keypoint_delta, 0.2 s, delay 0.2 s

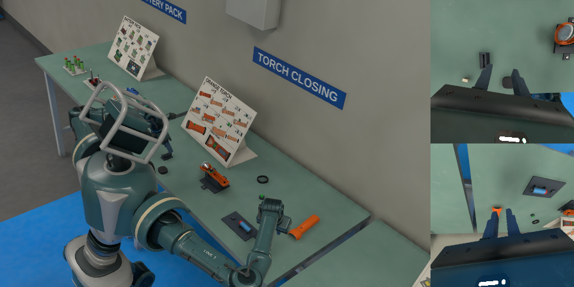R 277 1181 1158, 21 88 42, -90 0 44, 18. L -152 1240 1715, 32 94 16, 44 0 -90, 42. Base. Camera 1339, 3 58 82, 100 -5 0

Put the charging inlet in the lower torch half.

R500500500500500500500500500 L414519550501500492511500496 B500500500
